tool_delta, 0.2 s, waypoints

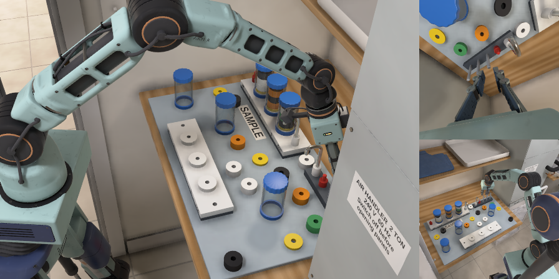R 306 846 818, 34 94 -2, 6 0 100, 26. Base. Camera 989, 0 68 73, 100 -1 0

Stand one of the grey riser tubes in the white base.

R505501511 B500500500
